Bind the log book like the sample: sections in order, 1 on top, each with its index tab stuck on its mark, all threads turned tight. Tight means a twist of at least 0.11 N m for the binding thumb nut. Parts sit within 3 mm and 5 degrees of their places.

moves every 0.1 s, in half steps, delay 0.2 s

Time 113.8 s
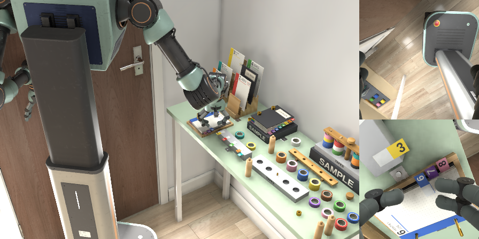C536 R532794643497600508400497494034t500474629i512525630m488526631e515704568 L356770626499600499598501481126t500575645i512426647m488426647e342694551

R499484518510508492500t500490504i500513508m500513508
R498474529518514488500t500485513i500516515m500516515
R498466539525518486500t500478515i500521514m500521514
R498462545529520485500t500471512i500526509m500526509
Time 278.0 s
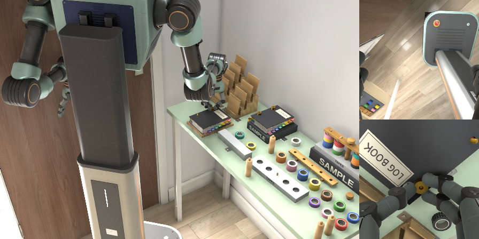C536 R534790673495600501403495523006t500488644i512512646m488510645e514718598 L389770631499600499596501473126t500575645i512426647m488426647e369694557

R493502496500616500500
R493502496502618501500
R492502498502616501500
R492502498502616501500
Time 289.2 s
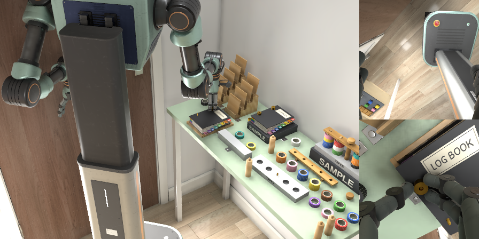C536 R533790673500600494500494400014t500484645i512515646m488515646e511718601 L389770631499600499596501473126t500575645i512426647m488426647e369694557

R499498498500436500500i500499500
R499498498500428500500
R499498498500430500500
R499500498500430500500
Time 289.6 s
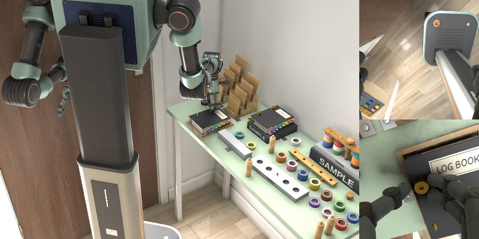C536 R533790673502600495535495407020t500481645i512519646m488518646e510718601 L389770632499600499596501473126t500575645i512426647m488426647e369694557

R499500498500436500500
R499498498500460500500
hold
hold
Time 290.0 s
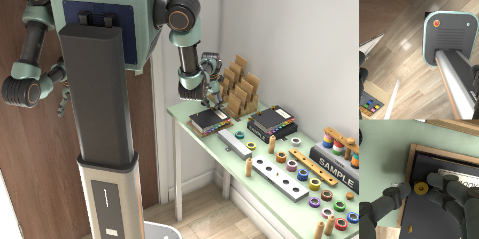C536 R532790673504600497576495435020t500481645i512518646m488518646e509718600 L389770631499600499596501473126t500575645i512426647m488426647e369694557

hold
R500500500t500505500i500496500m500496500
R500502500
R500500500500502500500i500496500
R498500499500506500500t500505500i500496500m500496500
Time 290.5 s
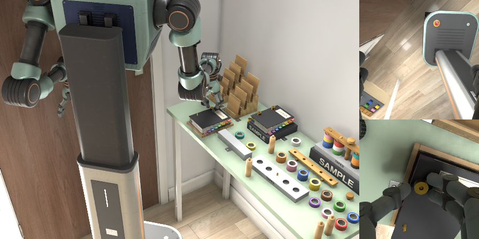C536 R532790673504600497580495440019t500481645i512517646m488518646e509718600 L389770631499600499596501473126t500575645i512426647m488426647e369694557

R498500499500512500500t500504500i500496500m500496500
R498500499500520500500i500496500m500496500
R501500498500534500500t500503498i500498499m500498499
R501500498500546500500t500511495i500493497m500492497
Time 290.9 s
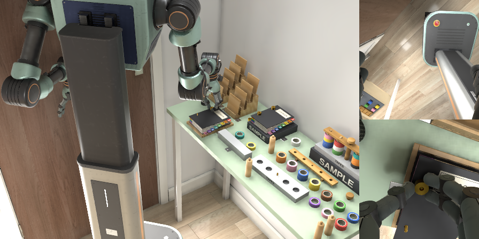C536 R532790673505600497578494438010t500486646i512514646m488514646e509718600 L389770631499600499596501473126t500575645i512426647m488426647e369694557

R501502498500542500500t500517491i500488494m500487494
R501500498500534500500t500515493i500490496m500489496
R501500498500544500500t500516492i500489495m500487495
R501500498500558500500t500518491i500488495m500486494
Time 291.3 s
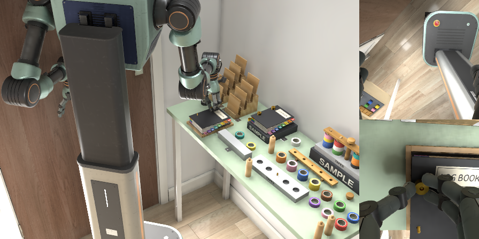C536 R532790674504600496557494418006t500488645i512511646m488513646e509718601 L389770632499600499596501473126t500575645i512426647m488426647e369694557

R501500498500562500500i500487495
R501498498500558500500
R499498498502548501500i500489495
R497500495500536500500
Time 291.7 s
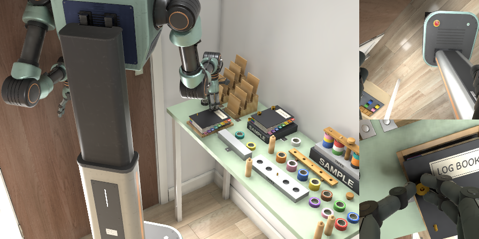C536 R533790674502600494524494403005t500489645i512509645m488512646e511718602 L389770632499600499596501473126t500575645i512426647m488426647e369694557

R497500495500522500500t500518491i500490495m500486494
hold
hold
Rt500518491i500491496m500486495
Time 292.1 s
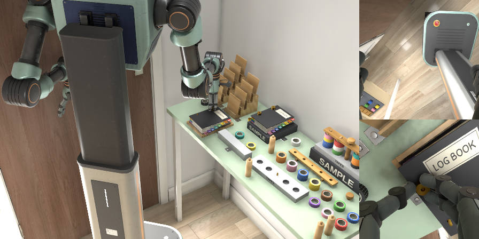C536 R533790674500600495499495400007t500487645i512509645m488513646e512718602 L389770632499600499596501473126t500575645i512426647m488426647e369694557

Rt500512494i500496497m500492496
Rt500500498i500505500m500501499
Rt500491500i500512501m500508500
Rt500489501i500514502m500509501
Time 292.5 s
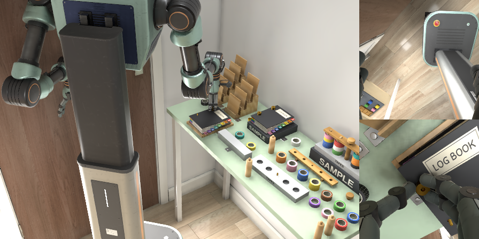C536 R533790674500600495498495400007t500487645i512509645m488513646e512718601 L389770632499600499596501473126t500575645i512426647m488426647e369694557

R495498496t500489501i500514502m500509501
Rt500495500i500511501m500507501
Rt500499500m500504501
Ri500505501m500500501
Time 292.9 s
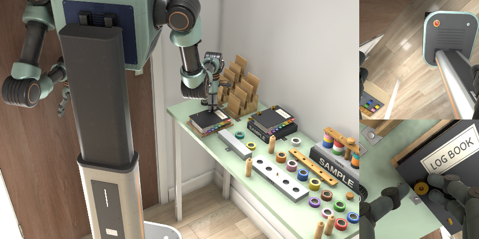C536 R533790673500600495497495400026t500478646i512520646m488521646e511718601 L389770631499600499596501473126t500575645i512426647m488426647e369694557

Rt500501500
Ri500497500m500498500
Ri500496500
R500498500i500495500
R500486500i500496500
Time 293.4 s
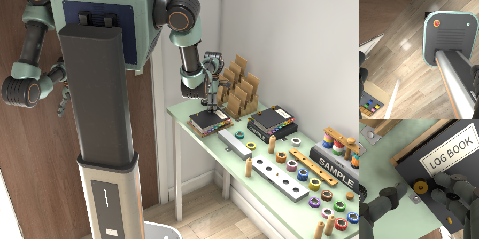C536 R533790673500600494497494400031t500477645i512526647m488523647e511718601 L389770631499600499596501473126t500575645i512426647m488426647e369694557

R500472500
R500466500
R501468498
R499480498
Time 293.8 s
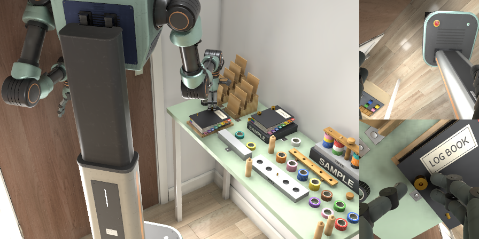C536 R533786674500600495497495400028t500477645i512522647m488522647e511718601 L389770632499600499596501473126t500575645i512426647m488426647e369694557

R499492498
hold
hold
R500472500
R502446499500496500500
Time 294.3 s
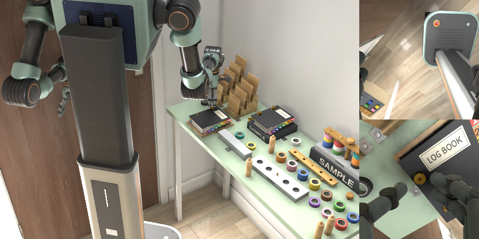C536 R533783674500600495497495400028t500477645i512522647m488522647e511718600 L389770631499600499596501473126t500575645i512426647m488426647e369694557

R507448498500476500500
R512462495502454501500
R520480495503430503500
R525492492503414503500
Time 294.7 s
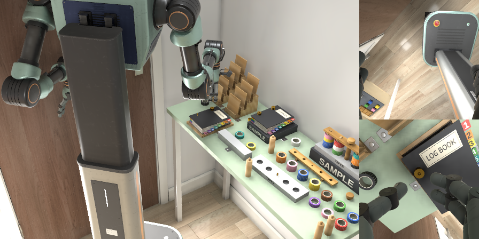C536 R533775674500600495504495400028t500477645i512522647m488522647e512718600 L389770631499600499596501473126t500575645i512426647m488426647e369694557

R529498493503406503500
R529500493503402503500
R529500493504400501500
R529498493502400501500
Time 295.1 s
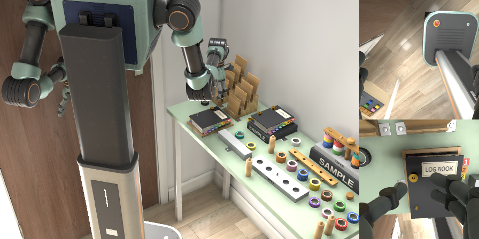C536 R538773673501600498559498419028t500477645i512522647m488522647e517717597 L389770631499600499596501473126t500575645i512426647m488426647e369694557

R529498493501400502500
R531498494499400502500
R531498494500400500500
R528498495500398500500
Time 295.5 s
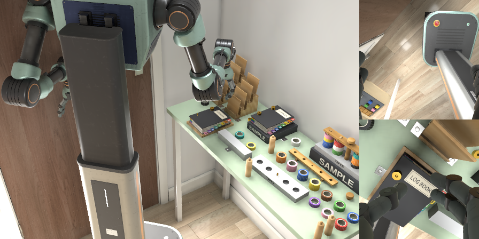C536 R545773671500600500598500479028t500477645i512522647m488522647e523716595 L389770631499600499596501473126t500575645i512426647m488426647e369694557

R529498493500398500500
R529498493500400500500
R529498493500400500500
R529498493500400500500
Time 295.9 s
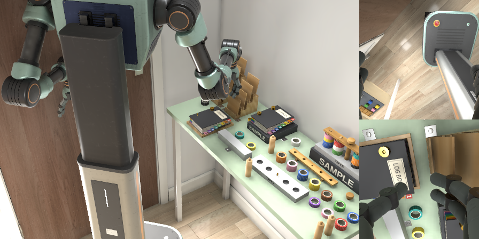C536 R551773670500600499587500550028t500477645i512522647m488522647e528715595 L389770631499600499596501473126t500575645i512426647m488426647e369694557

R531498494500398500500
R529498493500398500500
R529498493500402500500
R529498493500400500500
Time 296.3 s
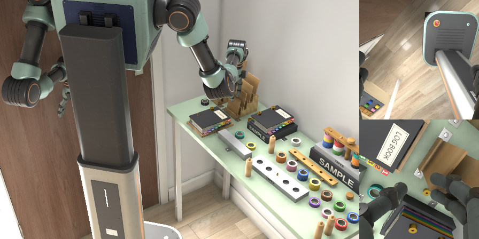C536 R558773669500600500530500595028t500477645i512522647m488522647e533713594 L389770631499600499596501473126t500575645i512426647m488426647e369694557

R531498494500398500500
R529498493500400500500
R529498491500400500500
R529498493500400500500
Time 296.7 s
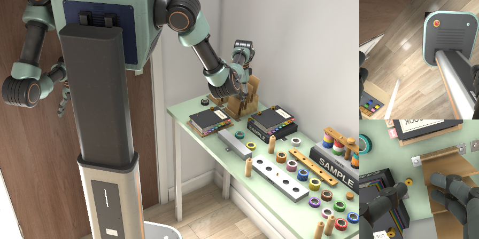C536 R564773668500600500459500591028t500477645i512522647m488522647e538711593 L389770631499600499596501473126t500575645i512426647m488426647e369694557

R531498494500400500500
R531498494500398500500
R527498493500406500500
R524502494500416500500
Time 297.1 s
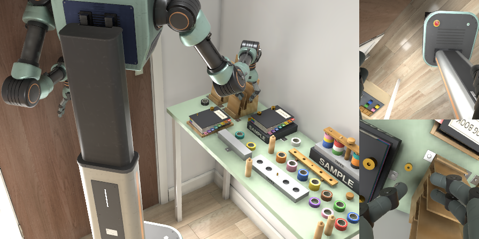C536 R571773667500600500409500541028t500477645i512522647m488522647e542708593 L389770631499600499596501473126t500575645i512426647m488426647e369694557

R518520495500434500500
R511540497500454500500
R504562499501474498500
R500570500501492498500
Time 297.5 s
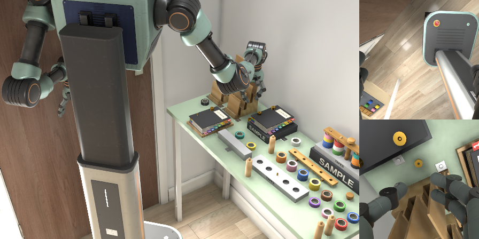C536 R576775666500600500402500482028t500477645i512522647m488522647e544707594 L389770631499600499596501473126t500575645i512426647m488426647e369694557

R499570498
R498556499
R499530498
R498508499
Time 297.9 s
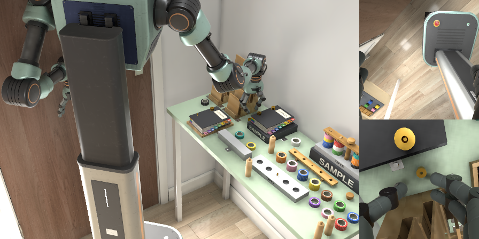C536 R577789666500600500404500471028t500477645i512522647m488522647e540708599 L389770631499600499596501473126t500575645i512426647m488426647e369694557

hold
hold
R497512497
R497526497
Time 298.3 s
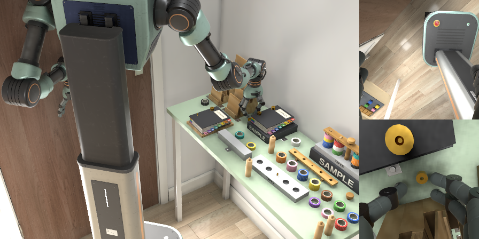C536 R577793666500600500404500471028t500477645i512522647m488522647e539708601 L389770631499600499596501473126t500575645i512426647m488426647e369694557

R496532499
R496528499
R496518499
hold
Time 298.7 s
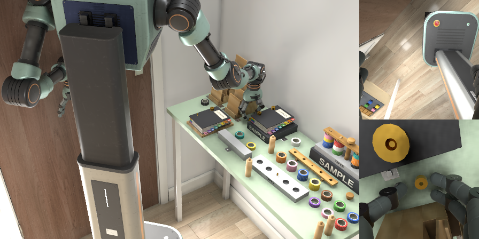C536 R577798665500600500404500471028t500477645i512522647m488522647e538708603 L389770631499600499596501473126t500575645i512426647m488426647e369694557

hold
Ri500501500
Rt500504500i500496500m500496500
Rt500505500i500495500m500495500
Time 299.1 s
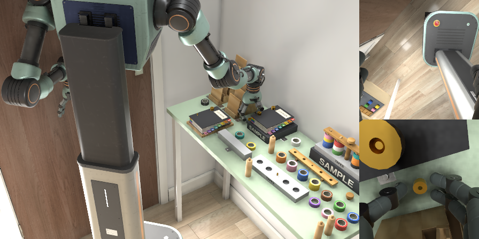C536 R576800665500600500404500471028t500477645i512521647m488522647e538708605 L389770631499600499596501473126t500575645i512426647m488426647e369694557

hold
Rt500505500i500495500m500495500
Rt500505500i500495500m500495500
Rt500505500i500495500m500495500
Rt500505500i500495500m500495500
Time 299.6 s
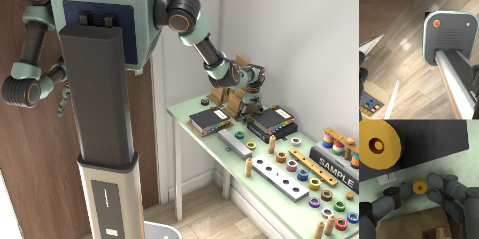C536 R576800665500600500404500471018t500482645i512517647m488517647e538708605 L389770631499600499596501473126t500575645i512426647m488426647e369694557

Rt500502500i500498500m500498500
Rt500504498i500496498m500497498
Rt500509496i500493497m500494497
R498496499t500512494i500490496m500491496
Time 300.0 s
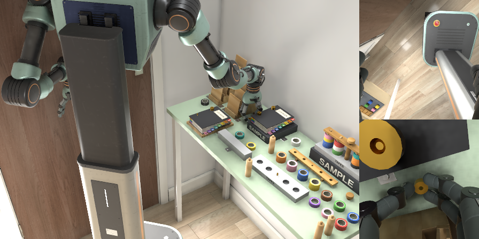C536 R577800665500600500404500471010t500486646i512513647m488513647e538708605 L389770631499600499596501473126t500575645i512426647m488426647e369694557

R498474499m500492497
R500448500
R501426498t500510496
R497412497
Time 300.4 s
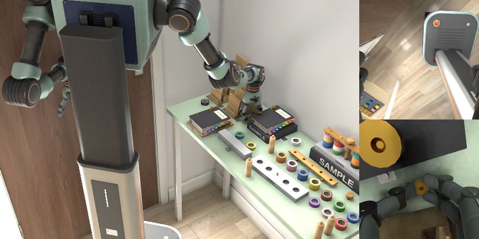C536 R576799666500600500404500471006t500488644i512512646m488511646e538708603 L389770632499600499596501473126t500575645i512426647m488426647e369694557

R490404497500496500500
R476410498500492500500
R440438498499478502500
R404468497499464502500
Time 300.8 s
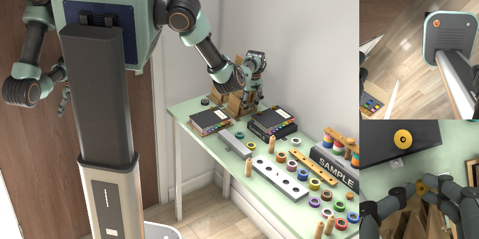C536 R576781665501600500405501470006t500488644i512512646m488511646e542708595 L389770631499600499596501473126t500575645i512426647m488426647e369694557

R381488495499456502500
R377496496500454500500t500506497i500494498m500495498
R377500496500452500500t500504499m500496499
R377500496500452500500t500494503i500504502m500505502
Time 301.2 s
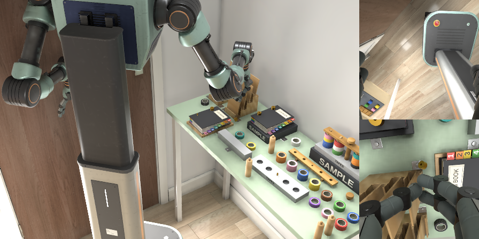C536 R559773665500600500414500450000t500496641i512505644m488506644e536712589 L389770631499600499596501473126t500575645i512426647m488426647e369694557

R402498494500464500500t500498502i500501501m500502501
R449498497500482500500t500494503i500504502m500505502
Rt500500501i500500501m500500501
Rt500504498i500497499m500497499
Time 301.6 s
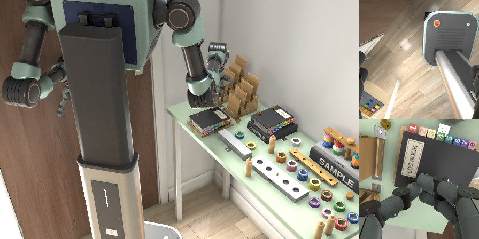C536 R535773664501600501434501425000t500493643i512506645m488507645e516719586 L389770631499600499596501473126t500575645i512426647m488426647e369694557

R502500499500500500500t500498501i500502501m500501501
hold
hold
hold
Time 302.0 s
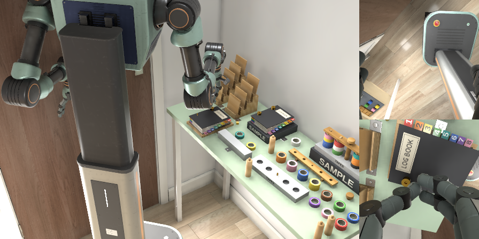C536 R533773664501600500436501423000t500494643i512506645m488507645e514719586 L389770631499600499596501473126t500575645i512426647m488426647e369694557

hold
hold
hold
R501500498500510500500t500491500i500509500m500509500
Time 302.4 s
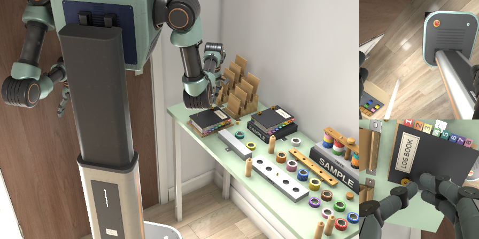C536 R533773663501600500436501423002t500490645i512509646m488509646e514719586 L389770631499600499596501473126t500575645i512426647m488426647e369694557

R502500499500524500500t500487500i500513500m500513500
R507504498500544500500
R509506496500560500500
R512508493499580502500
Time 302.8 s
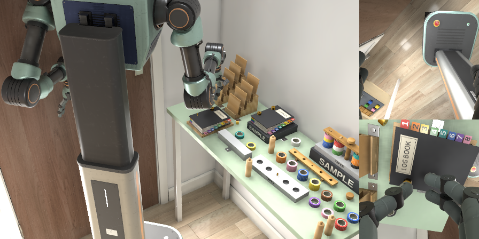C536 R533773663501600500427501431019t500481645i512517646m488517646e514719586 L389770631499600499596501473126t500575645i512426647m488426647e369694557

R515508492499592502500
R517508492500600500500
R516510494500602500500
R517510492500602500500
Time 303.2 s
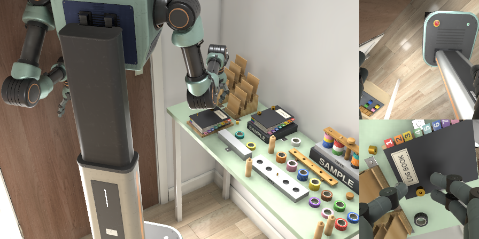C536 R536775662500600500401500484028t500477645i512522646m488522646e517718585 L389770631499600499596501473126t500575645i512426647m488426647e369694557

R517510492500602500500
R515510492500602500500
R516508494500602500500
R514508493500602500500
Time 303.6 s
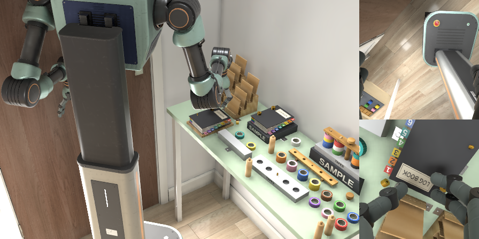C536 R540777661500600500417500556028t500477645i512522647m488522646e520718584 L389770631499600499596501473126t500575645i512426647m488426647e369694557

R516508494501600498500
R517510492501602498500
R514510493500600500500
R514510493500602500500
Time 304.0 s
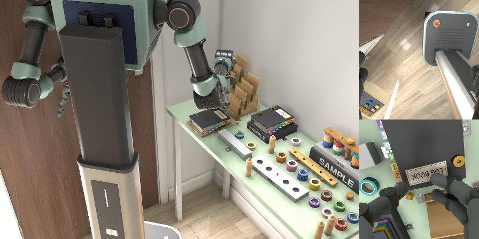C536 R543779660500600500476500597028t500477645i512522647m488522646e523717583 L389770631499600499596501473126t500575645i512426647m488426647e369694557

R516508494500600500500
R517508492500604500500
R515508492500602500500
R514510493501602498500
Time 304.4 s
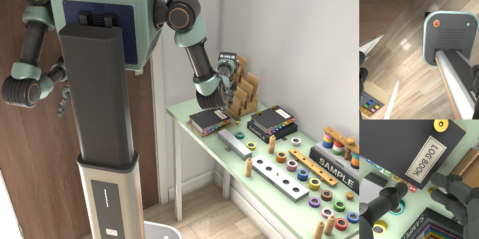C536 R547782658500600500548500587028t500477645i512522647m488522646e526716582 L389770631499600499596501473126t500575645i512426647m488426647e369694557

R514510493501602498500
R514508493500602500500
R515508492500600500500
R514508493500600500500
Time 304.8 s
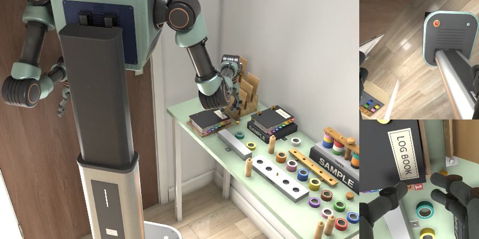C536 R550784657500600500595500531028t500477645i512522647m488522646e528715582 L389770631499600499596501473126t500575645i512426647m488426647e369694557

R515510492500602500500
R516508494501600498500
R514508493501600498500
R514508493500602500500
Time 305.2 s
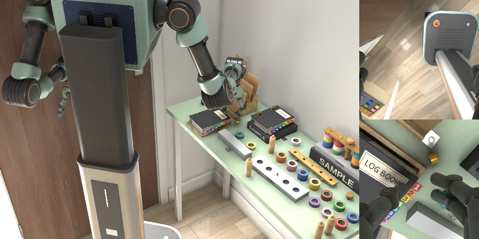C536 R554786655500600500591500459028t500477645i512522647m488522646e530714581 L389770631499600499596501473126t500575645i512426647m488426647e369694557

R514510493500598500500
R514508495500586500500
R509508496500568500500
R505518497500546500500
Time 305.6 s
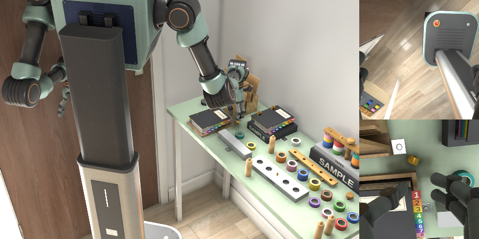C536 R557789654500600500541500409028t500477645i512522647m488522646e532714581 L389770631499600499596501473126t500575645i512426647m488426647e369694557

R501528496501526498500
R499520498501510498500
hold
R500498500500500500500
